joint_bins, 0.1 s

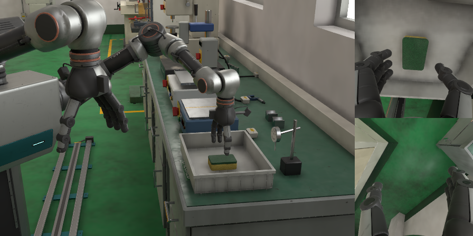R joints 128 1 -139 23 -34 110 105, 659 -123 363, 0 0 -100, 0 100 0, 126, tips 0 -75 145, 23 74 147, 0 74 147, -23 74 147. L joints -40 133 24 91 124 -69 154, 585 518 92, -1 0 -100, 72 -69 -1, 87, tips 0 53 145, 23 -51 147, 0 -52 147, -23 -52 147. Torso joints 532. Base. Camera 1303 -636 696, -59 73 -35, 78 63 0

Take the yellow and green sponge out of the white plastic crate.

128 128 128 128 128 128 128 255 128 128 128 128 128 128 128 128 128 128 128 128 128 128 128 128 128 128 128 177 128 128 128 128 128 128 128 128 128 128 128 128 128 128 128 128
